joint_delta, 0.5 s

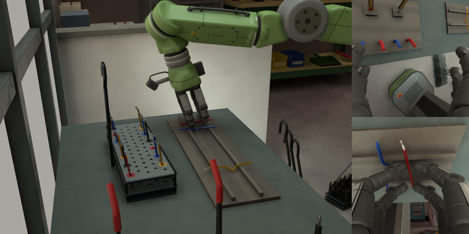R joints 44 16 72 9 56 -147 138, 399 -526 30, -23 15 -96, -54 -84 0, 8, tips 18 -12 147, 18 12 147, -18 12 147, -18 -12 147. L joints -2 37 5 90 152 157 -167, 602 37 140, 11 -58 -81, -59 -69 41, 126, tips 18 74 147, 18 -74 147, -18 -74 147, -18 74 147. Torso joints 659. Base. Camera 1067 92 394, -65 -67 -37, -71 70 -3

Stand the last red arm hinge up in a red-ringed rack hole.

R500497499503498502498493t500504500i500496500m500496500r500505500 L500500500500500500500500
